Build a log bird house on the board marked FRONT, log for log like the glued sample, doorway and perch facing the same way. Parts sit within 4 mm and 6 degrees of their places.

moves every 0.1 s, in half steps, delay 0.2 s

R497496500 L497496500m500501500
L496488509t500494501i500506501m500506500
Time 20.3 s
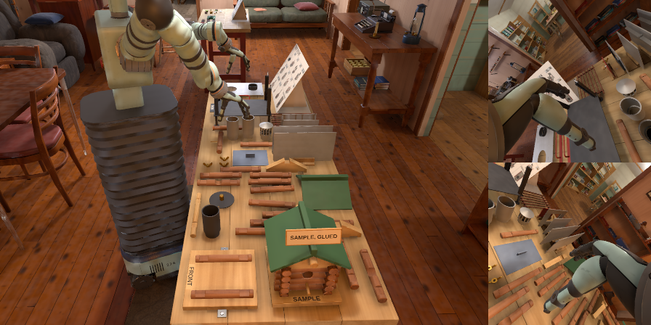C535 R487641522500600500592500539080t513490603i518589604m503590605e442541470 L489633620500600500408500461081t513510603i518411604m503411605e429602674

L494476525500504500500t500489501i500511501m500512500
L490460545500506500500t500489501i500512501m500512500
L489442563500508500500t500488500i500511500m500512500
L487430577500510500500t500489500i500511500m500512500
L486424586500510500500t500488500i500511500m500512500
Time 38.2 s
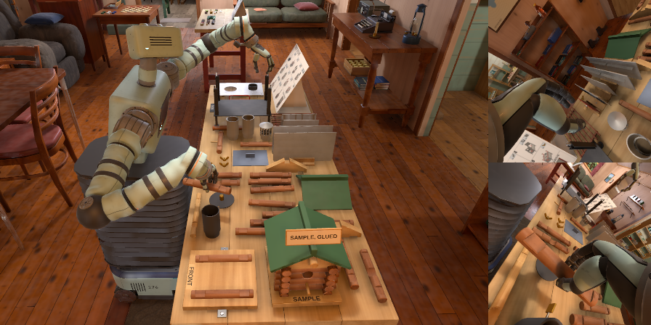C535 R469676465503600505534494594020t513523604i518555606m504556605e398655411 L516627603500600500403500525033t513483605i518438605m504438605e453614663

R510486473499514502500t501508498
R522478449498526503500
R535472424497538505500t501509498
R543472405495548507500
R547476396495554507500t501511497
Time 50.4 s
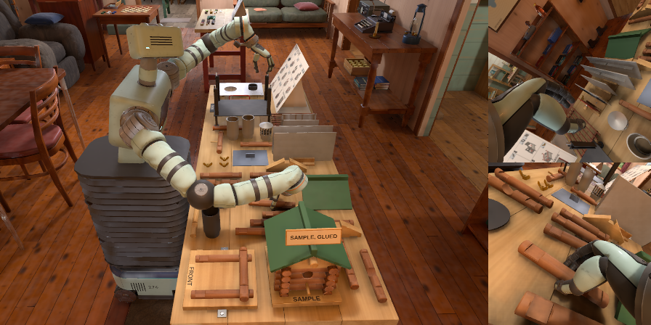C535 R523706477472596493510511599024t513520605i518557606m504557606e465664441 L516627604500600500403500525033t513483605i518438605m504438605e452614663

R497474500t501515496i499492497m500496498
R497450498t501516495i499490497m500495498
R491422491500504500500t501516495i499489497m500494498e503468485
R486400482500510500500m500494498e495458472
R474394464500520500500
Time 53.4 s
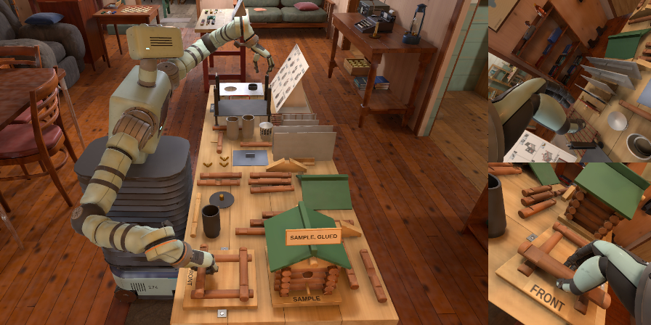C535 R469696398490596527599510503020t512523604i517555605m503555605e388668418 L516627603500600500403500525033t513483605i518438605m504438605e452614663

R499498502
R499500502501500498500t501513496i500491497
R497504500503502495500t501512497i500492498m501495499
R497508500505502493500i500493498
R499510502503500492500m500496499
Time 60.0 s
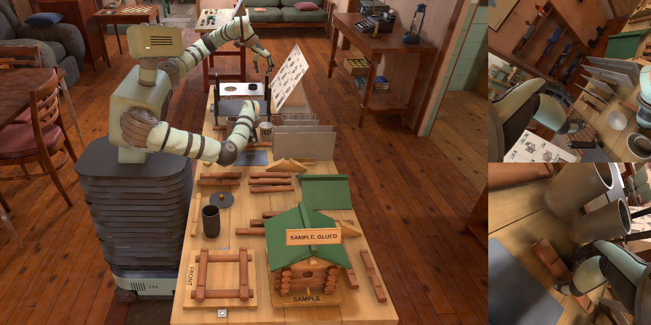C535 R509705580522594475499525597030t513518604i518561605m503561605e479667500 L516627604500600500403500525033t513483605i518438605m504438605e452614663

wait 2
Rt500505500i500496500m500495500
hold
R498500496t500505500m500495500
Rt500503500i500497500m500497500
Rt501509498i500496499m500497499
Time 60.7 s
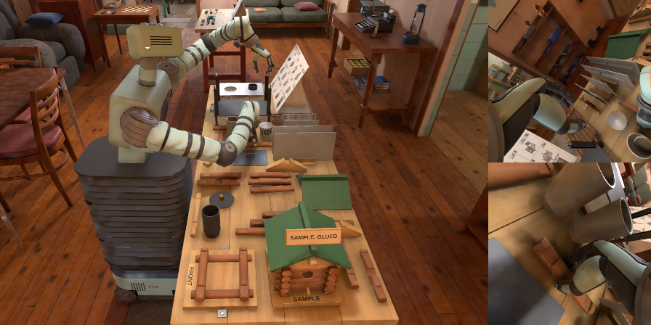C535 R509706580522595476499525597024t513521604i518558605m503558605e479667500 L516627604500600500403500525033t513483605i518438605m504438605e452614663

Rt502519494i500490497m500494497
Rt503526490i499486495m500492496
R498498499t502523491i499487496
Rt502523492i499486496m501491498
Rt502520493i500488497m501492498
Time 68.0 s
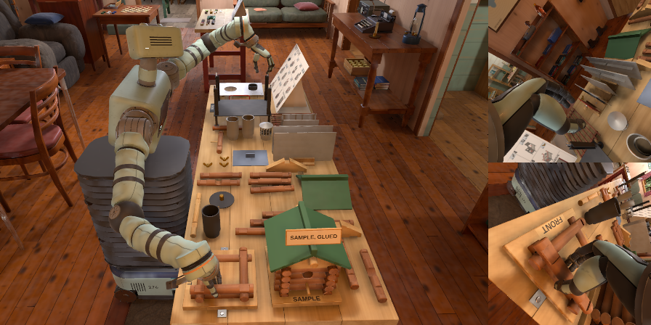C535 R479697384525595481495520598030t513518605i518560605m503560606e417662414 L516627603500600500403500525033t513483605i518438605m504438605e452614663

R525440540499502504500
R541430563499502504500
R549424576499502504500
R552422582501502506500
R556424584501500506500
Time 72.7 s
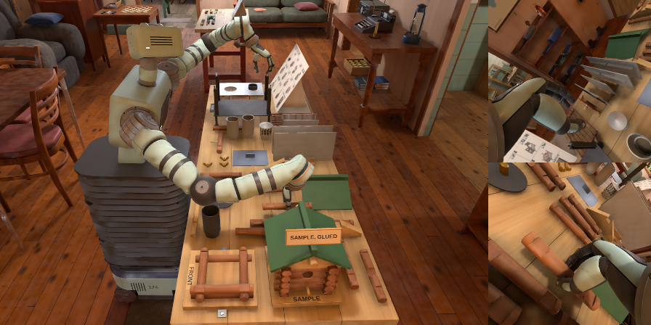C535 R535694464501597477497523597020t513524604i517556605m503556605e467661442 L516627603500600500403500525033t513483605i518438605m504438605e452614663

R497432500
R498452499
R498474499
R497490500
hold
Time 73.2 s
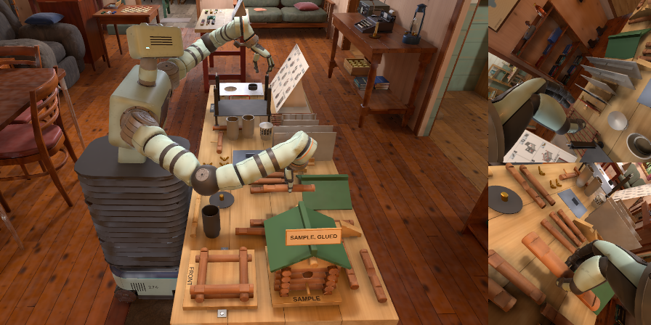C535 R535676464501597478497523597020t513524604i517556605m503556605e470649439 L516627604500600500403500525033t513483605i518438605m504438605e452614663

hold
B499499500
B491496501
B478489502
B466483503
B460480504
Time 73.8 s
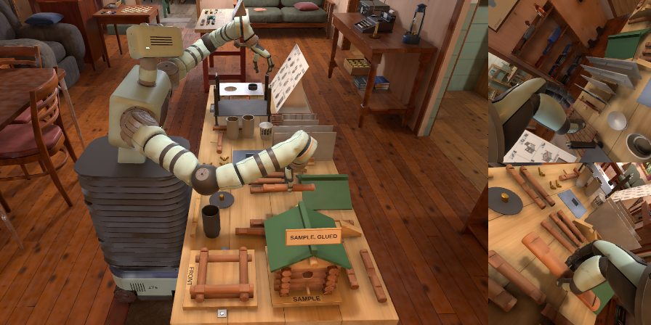C535 R534676464501597477496523597020t513524604i517556605m503556605e468649439 L516628603500600500403500525033t513483605i518438605m504438605e450614663

B461481503
B469485503
B484492502
hold
hold
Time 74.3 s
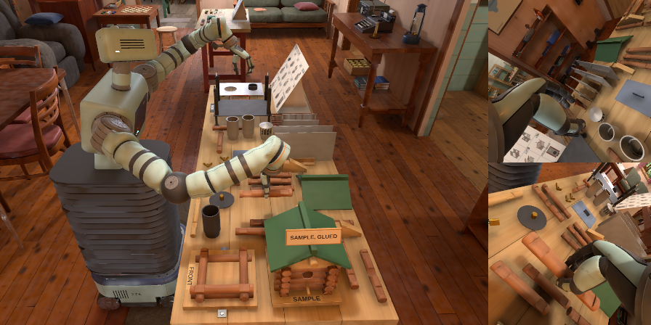C535 R514675455502598478496522597020t513524604i517556605m503556605e451649430 L493626594501600500403501524033t513483605i518438605m504438605e430614654

hold
hold
hold
hold
hold
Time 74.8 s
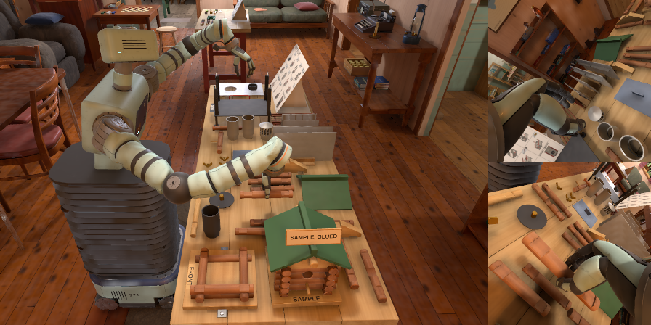C535 R515676456501597478495523597020t513524604i517556605m503556605e450649429 L495628595500600500403500523033t513483605i518438605m504438605e429614653

Rt500515496m501494498
hold
hold
R489484492
R481470482
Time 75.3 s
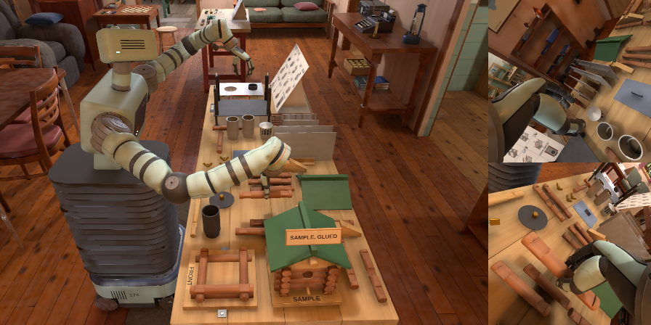C535 R515676455501597478495522597020t513524604i517556605m503556605e450649430 L495628594500600500403500523033t513483605i518438605m504438605e429614653

R471454465
R458438448
R446430434
R439434424
R433462418
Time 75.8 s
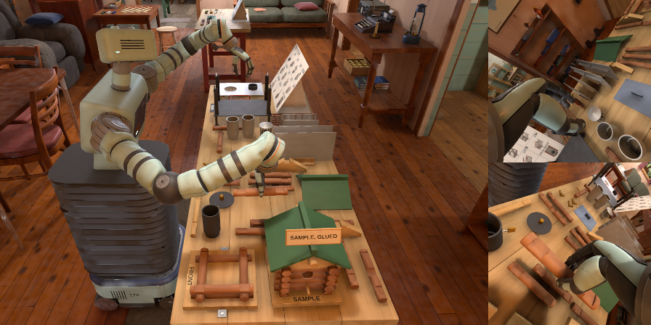C535 R509667448502597478495523597020t512523604i517556605m503556605e445643423 L494627594500600500403500523033t513483605i518438605m504438605e429614653

R431498414500500503500
R433534418
R440562425e436530466
R449582437500498503500e447546477
R458594448
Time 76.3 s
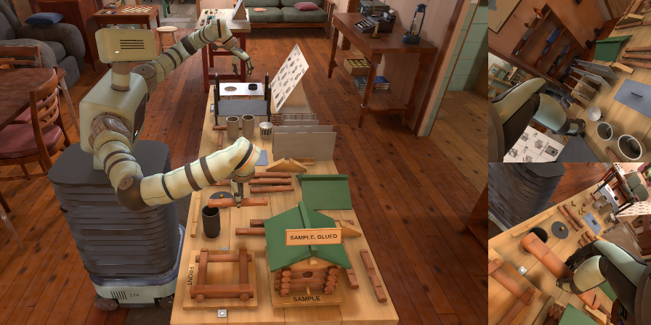C535 R492662426502597478495522597020t512523604i517556605m503556605e427637408 L494627594500600500403500524033t513483605i518438605m504438605e429614653

R468594465
R480588480
R489570492
R494548498
R497526500
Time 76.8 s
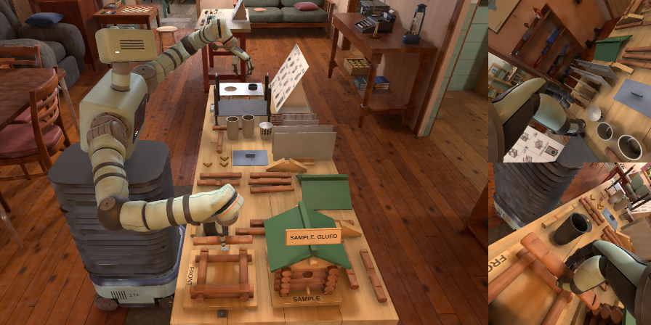C535 R482689414501598479494521598020t512523604i517556605m503556605e415652405 L494627594500600500403500523033t513483605i518438605m504438605e429614653

hold
hold
hold
hold
R500502503501502498500t501515496i500492498m500495498
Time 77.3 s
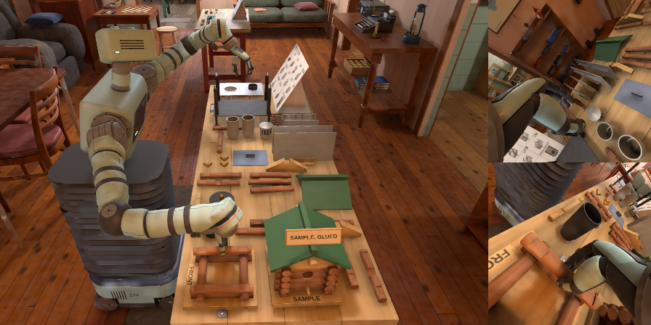C535 R482694413501598478494522597020t512523604i517556605m503556605e415655405 L494627594500600500403500523033t513483605i518438605m504438605e429614653

R502508504501504498500
R501512506502504501500
R499514504
R499510502500502500500
R497504500
R497500500t501513496
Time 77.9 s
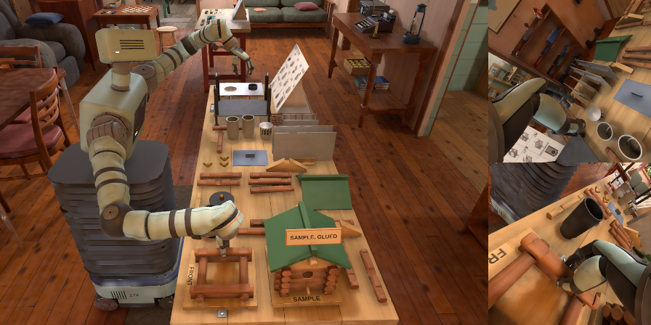C535 R483697414500598479496521598020t513524604i517556605m503556605e415657406 L494627594500600500403500523033t513483605i518438605m504438605e429614653

hold
hold
Rt501507498i500496499m500497499
R497496500t500501500i500500501m500500501
Rt500499500i500501500m500501500
R497494500t500499500i500502500m500502500
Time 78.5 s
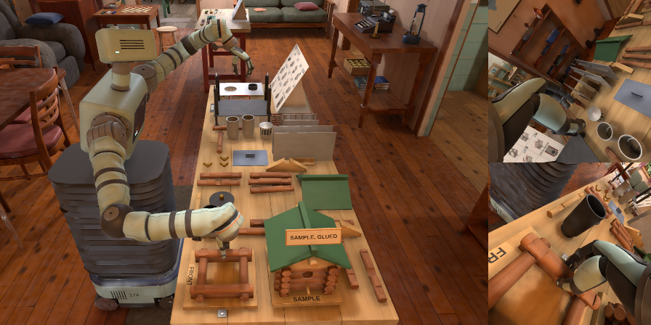C535 R483698414500598479497521598020t513523604i517556605m503556605e415657406 L494627594500600500403500523033t513483605i518438605m504438605e429614653

R499488502t500498500i500502499m500502499
R499478502t500497500i500503500m500503500
R498460503i500503500m500503500
R497442505501502498500t500497500i500501500m500502500e503474495
R497416510501504498500e507458493
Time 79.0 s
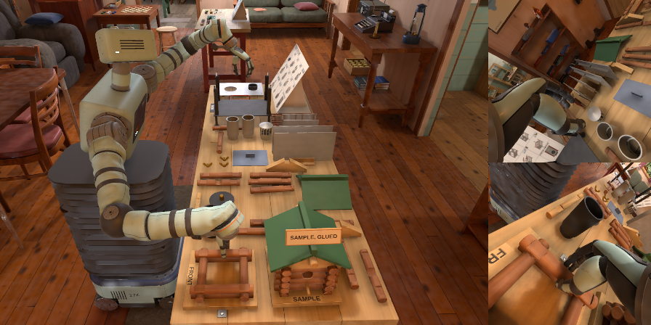C535 R483695414500598479497521598027t512520605i517560605m503560605e415654405 L494627594500600500403500523033t513483605i518438605m504438605e429614653

R497396525503506500500e510442493
R497406556504516501500
R495430590504524501500i500501500
R494468611507530500500
R493498623510534500500
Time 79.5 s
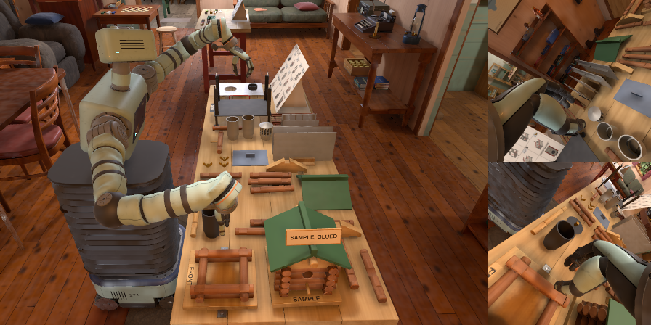C535 R483675421499598480504520598030t512518605i517560605m503561605e415644403 L494627594500600500403500523033t513483605i518438605m504438605e429614653

R494512626511536498500e511534508
R495516627510534497500e521540512
R495518627510534497500e530536516
R493518627511536498500e537534521
R491516629511536498500e545536530
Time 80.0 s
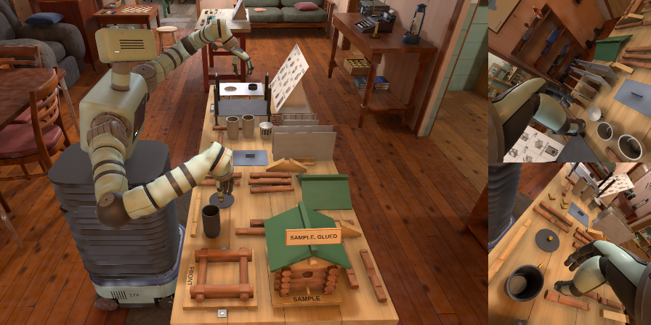C535 R482673453495599487534514593031t512518605i518561605m503561605e417646404 L494627594500600500403500523033t513483605i518438605m504438605e429614653

R490514628511534498500e555536537
R490514628510534497500e562536544
R490516628510534497500e570538557
R486516630511534498500e574538572
R484516629510534497500e574538585
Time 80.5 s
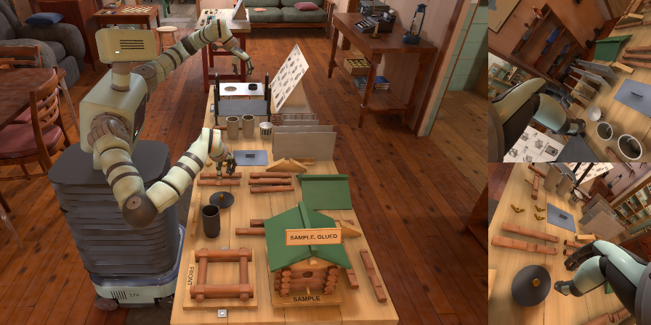C535 R480679487492600496562508578031t512518605i518561605m503561605e430654413 L494627594500600500403500523033t513483605i518438605m504438605e429614653

R484514629510536497500e575536598
R483514628510536497500e570532609
R480516628510534497500e562528620
R480516628510534497500e552524630
R478516627510534497500e540520637
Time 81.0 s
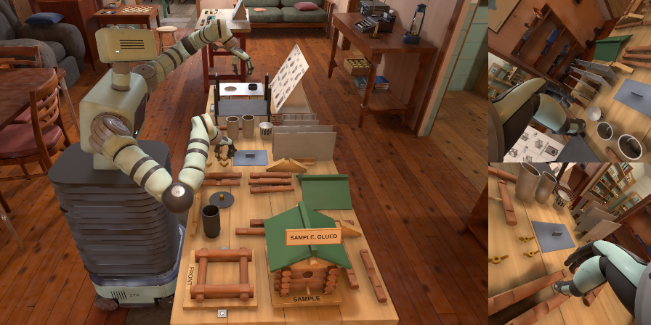C535 R477684522494600506585502553031t512518605i518561605m503561605e450662437 L494627594500600500403500523033t513483605i518438605m504438605e429614653

R477514626510534497500e525516641
R477514626510534497500
R477516626510534497500
R478522614507532497500
R479524598507528497500
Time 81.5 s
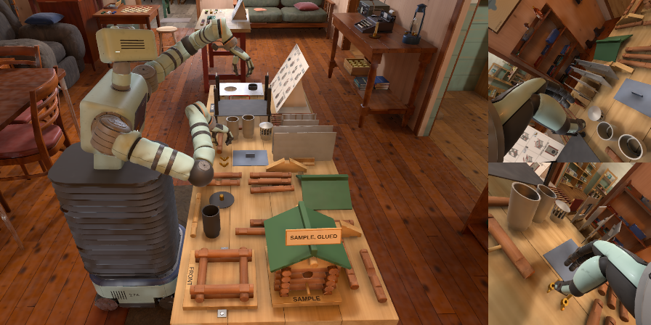C535 R472689557498599514597498523031t512518605i518561605m503561605e460666474 L494627595500600500403500523033t513483605i518438605m504438605e429614653

R484528567507518497500
R490528537504510498500
R494518515
R496504502
hold
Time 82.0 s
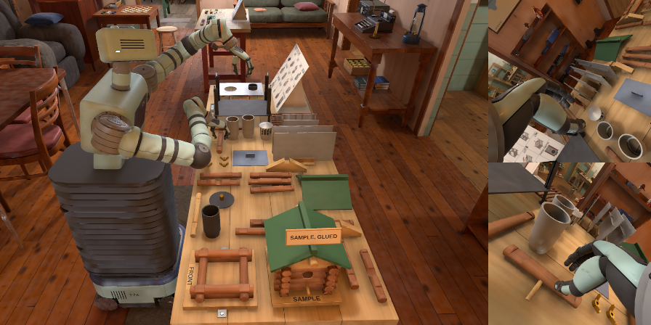C535 R469697580503598518600497502031t512518605i518561605m503561605e455669498 L494627595500600500403500523033t513483605i518438605m504438605e429614653

hold
hold
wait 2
R498496496
hold
hold
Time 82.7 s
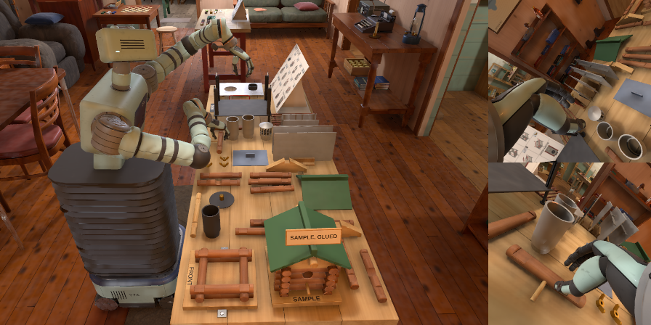C535 R469697580503598519600496502031t512518605i518561605m503561605e455669498 L494627595500600500403500523033t513483605i518438605m504438605e429614653

hold
R495510497501500498500
R492522497
R495528497
R497528498
R498522499
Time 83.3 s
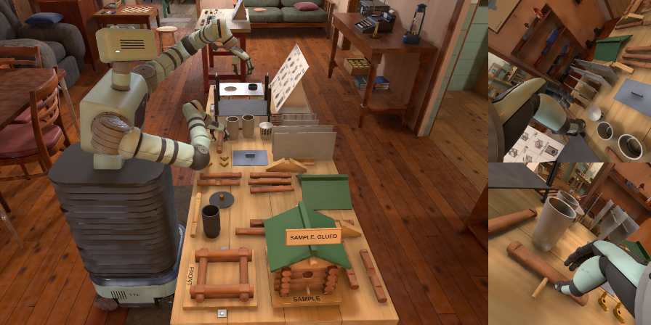C535 R468700580504598519600496502031t512518605i518561605m503561605e454671498 L494627595500600500403500523033t513483605i518438605m504438605e429614653

R498514499
hold
hold
hold
Re511482498
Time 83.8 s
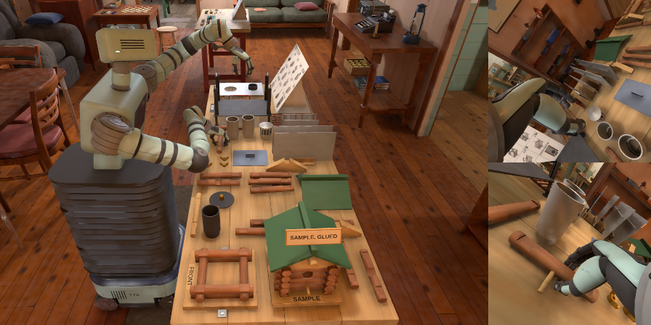C535 R468706580504598519600496502031t512518605i518561605m503561605e453673497 L494627595500600500403500523033t513483605i518438605m504438605e429614653

Re523460499
Re529446501
Re523448502
hold
hold
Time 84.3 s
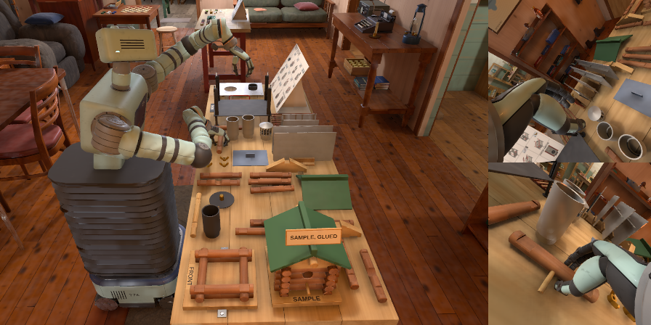C535 R468706580504598519600496502031t512518605i518561605m503561605e457666497 L494627595500600500403500523033t513483605i518438605m504438605e429614653

hold
hold
R498498499t500504500i500498500m500497500
Rt500505500i500496500m500495500
R497498498t500505500
Rt500504500i500496500m500495500
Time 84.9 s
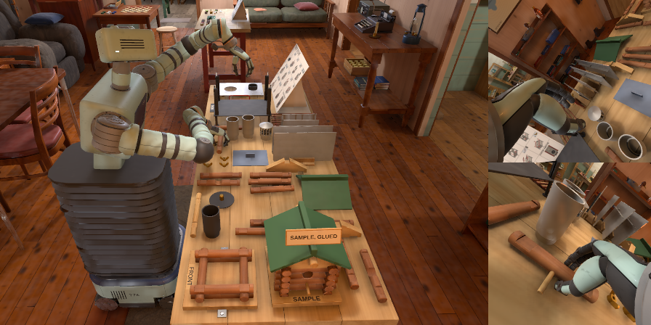C535 R468706580504598519600496502030t512518605i518561605m503561605e458662498 L494627595500600500403500523033t513483605i518438605m504438605e429614653

Rt500501500i500498500m500499500
R498492499t501509498i500495499m500497499
R498472499t502519493i500490497m501494497
R500446497t503524491i500487496m501492497e512472501
R499414494t502521492e517454500
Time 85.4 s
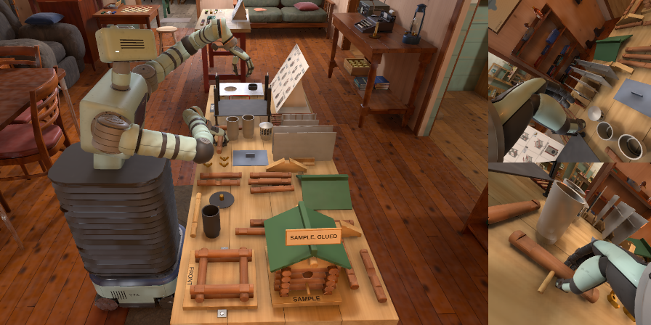C535 R468706580504598519600496502022t513522605i518557605m503557606e458662498 L494627595500600500403500523033t513483605i518438605m504438605e429614653

R500390490i499486496m500492497e520442500
R504378481t501519494i499487496
R508378469t501518494
R517390446t501517494i499488496
R527408421t501516495i500489497m500493498
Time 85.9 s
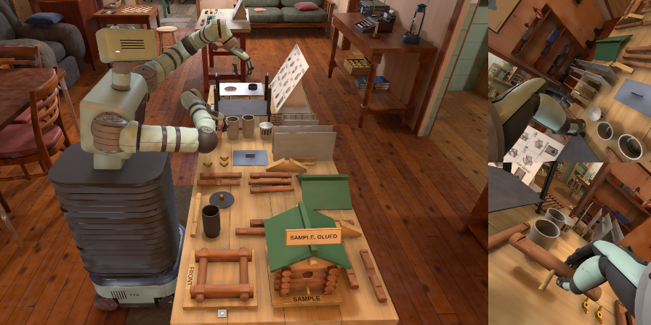C535 R469683578504598519600496502019t513525604i518557605m504556605e463649497 L494628595500600500403500523033t513483605i518438605m504438605e429614653

R533438398t501515495i500490497m500494498
R538466385499500502500e507504387
R540478379e496522382
R539482376t501514496e486524379
R538484377e476526382
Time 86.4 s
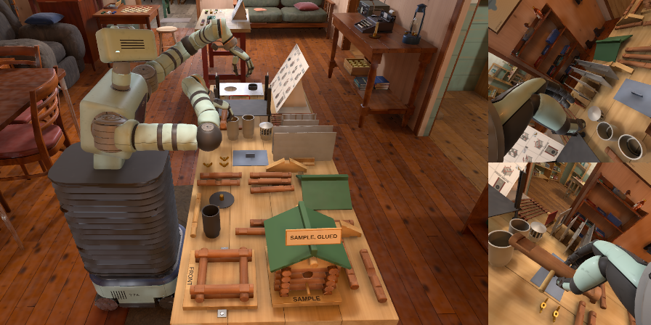C535 R476662555504598520600496502019t513524604i518556605m503556605e467638475 L494627595500600500403500523033t513483605i518438605m504438605e429614653

R538486377t501516495e465528387
R535486375e456526390
R531488374e447526396
R525490373499500502500e437524399
R521490370e428522404
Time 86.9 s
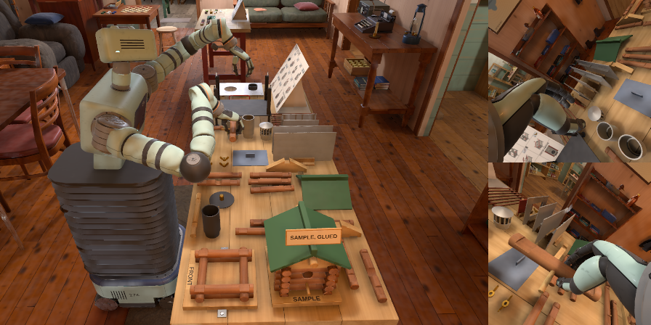C535 R487658522503598520600496502019t513524604i518556605m503556605e460644444 L494627595500600500403500524033t513483605i518438605m504438605e429614653

R514492370e422520413
R506496371e416516421
R499498371e411514429
R493500372e406514438
R489502371e407518448
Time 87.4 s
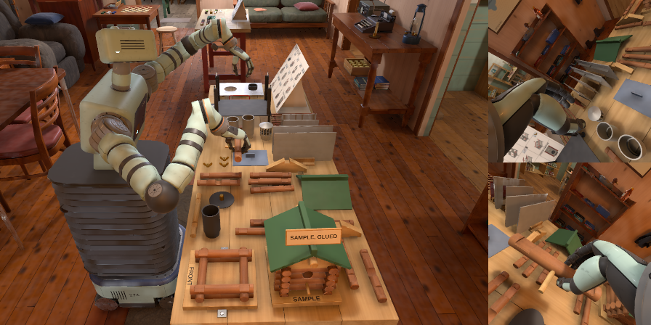C535 R492657488503598520600497503019t513524604i518556605m503556605e439649418 L494627594500600500403500524033t513483605i518438605m504438605e429614653

R480504373e410522461
R475508374e415530471
R471510376e424536483
R465510377e430542492
R459510378e438538497
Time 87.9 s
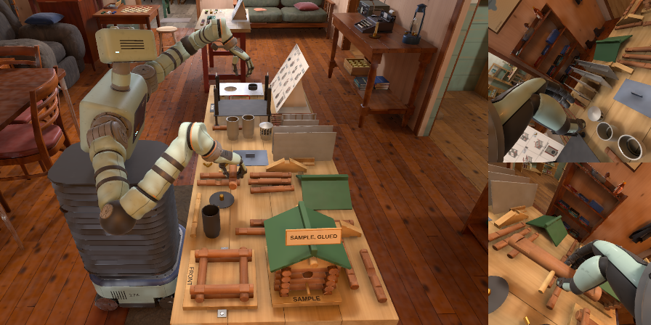C535 R488658453503598520600496503019t512524604i518556605m503556605e413655405 L494627594500600500403500524033t513483605i518438605m504438605e429614653

R458512379e447532502
R458514379498500503500e457526501
R458516379e466520503
R459524382e472520505
R461546396e481532513
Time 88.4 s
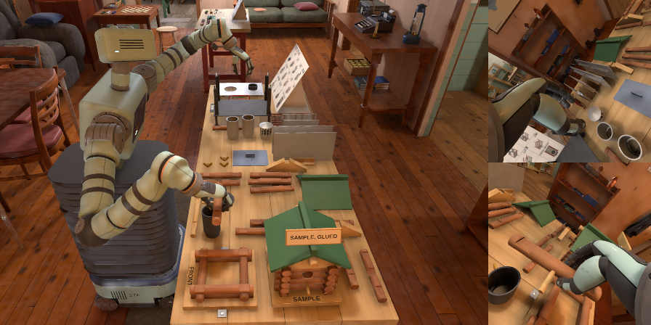C535 R478661420503598520600497503019t512524604i518556605m503556605e397665404 L494627594500600500403500524033t513483605i518438605m504438605e429614653

R467574415e488548523
R479590443e494558533
R486596471e499560536
R493578490e501550533
R497552498e504534525
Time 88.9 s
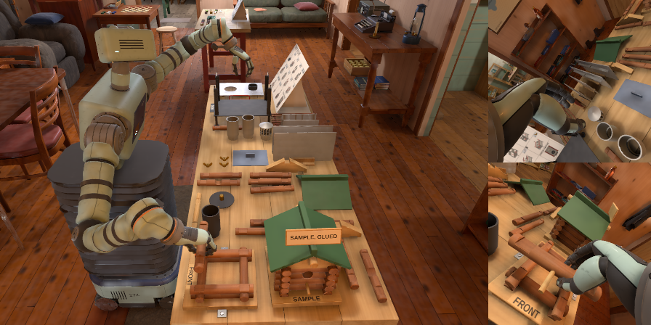C535 R469679394502598520600497503019t512524604i518556605m503556605e391679411 L494627594500600500403500523033t513483605i518438605m504438605e429614653

R499524502
hold
hold
hold
hold
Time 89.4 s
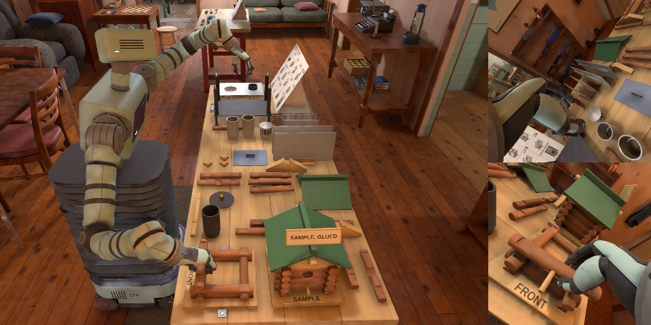C535 R469690393502598520600498503019t512524604i518556605m503556605e391684415 L494627594500600500403500523033t513483605i518438605m504438605e429614653

hold
Rt503516495i499490497
R498496503
hold
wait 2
R497498500503498500500
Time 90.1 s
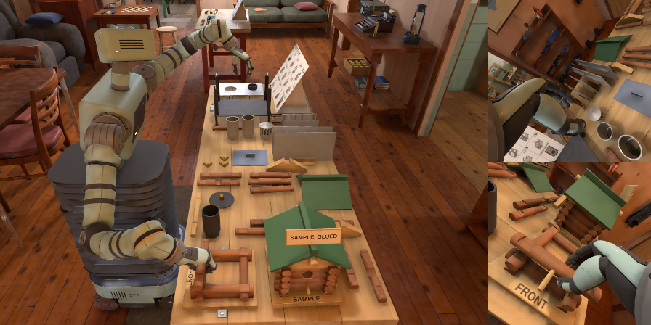C535 R469690393502598519600498503019t514524604i517556605m503555605e391684415 L494627594500600500403500523033t513483605i518438605m504438605e429614653

R497500500504498498500
R497502500505498496500
R494502501507498497500t501517495i500489497
R494502501507498497500
R497504500507496497500
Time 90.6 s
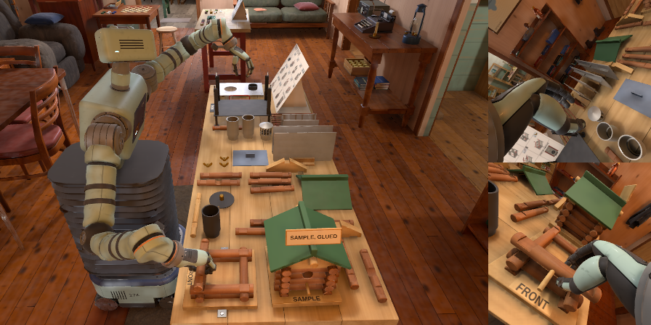C535 R469690393503597523600496504019t514524604i517556605m503555605e391684415 L494627594500600500403500523033t513483605i518438605m504438605e429614653

R497508500507496497500
R497512500
R498514503503500500500t500515495i499490497
R498514503
R497510500
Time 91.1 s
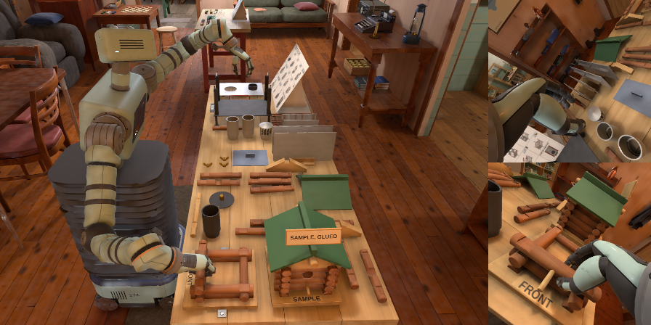C535 R468694393504596528600494506019t513524604i518556605m503555605e391685416 L494627594500600500403500523033t513483605i518438605m504438605e429614653

R498506499
hold
R499500502
Rt501516495i500489497
hold
hold
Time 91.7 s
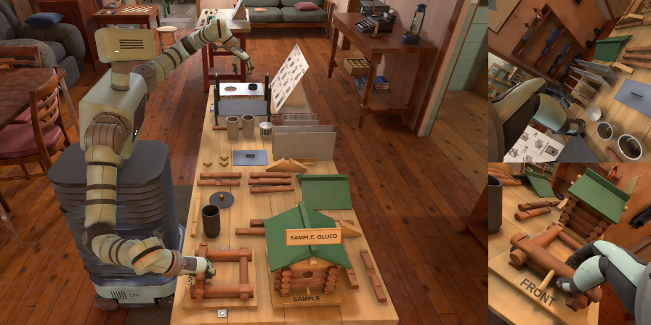C535 R468696393504596529600494506019t513524604i517556605m503555605e391687417 L494627594500600500403500523033t513483605i518438605m504438605e429614653

Re484488488
Re464468472
Re456456466
Re458450465
Re470458474
hold
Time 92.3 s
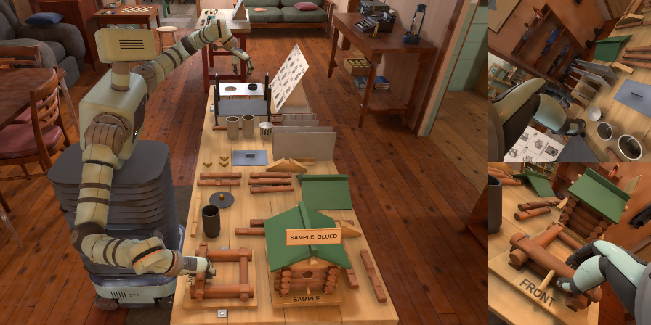C535 R468696393504596529600494506019t513524604i517556605m503555605e385681412 L494627594500600500403500523033t513483605i518438605m504438605e429614653

hold
Rt500515496i500490497m501495499
R497498500t500507498i500496499m500498499
Rt500499500i500501500m499500500
Rt500499500m500501500
Rt500498500i500501500m500502500
R499496502t500498500i500502500m500503500
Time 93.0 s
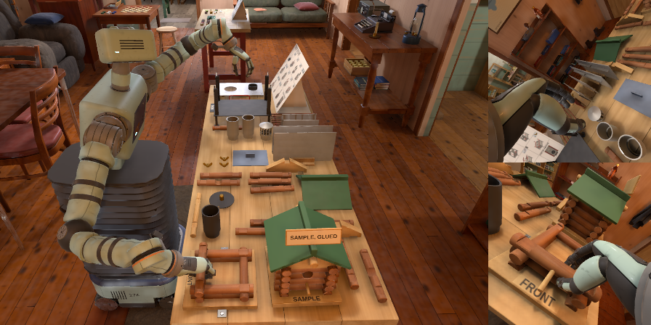C535 R468696393504596529600494506020t513523604i518557605m503556605e381675409 L494627594500600500403500523033t513483605i518438605m504438605e429614653

R499486502t500496500i500504500m500504500
R498476503
R498460503t500497500i500501500
R498444506t500498500i500501500m500502500
R502424521500496497500t500498500
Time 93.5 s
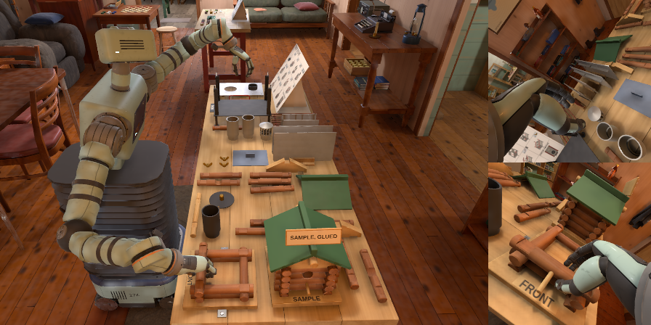C535 R468693394504596529600494506029t513519604i518561605m503560605e380673407 L494627594500600500403500523033t513483605i518438605m504438605e429614653

R510410544497492493500
R517422576498488489500
R523446602499486487500
R526464615498484486500e522512503
R528476619498482486500e530518506
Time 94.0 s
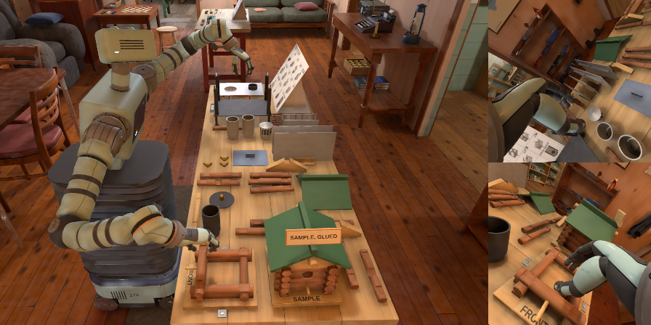C535 R471675403507596527599490511032t513517604i518562605m503562605e380665404 L494627594500600500403500523033t513483605i518438605m504438605e429614653

R527480620499480484500e537516507
R527480620499480484500e544514507
R529480621497482483500e551512507
R529478621497482483500e560508509
R526480622499482484500e566508510
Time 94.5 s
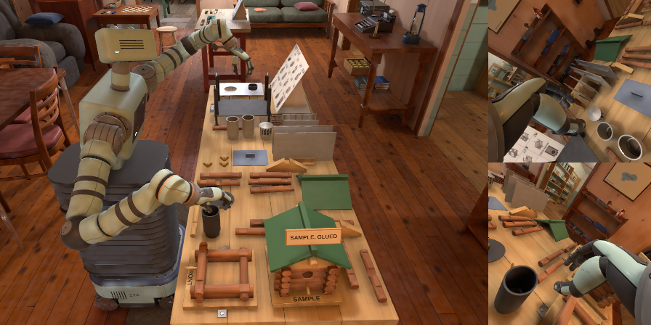C535 R479669435515595526594478528032t513517604i518562605m503562605e388668405 L494627594500600500403500523033t513483605i518438605m504438605e429614653

R524480621499482484500e573506515
R522482621498480482500e580508522
R521482623498480482500e584512530
R515484624497480483500e589516541
R512486624497480483500e590520552
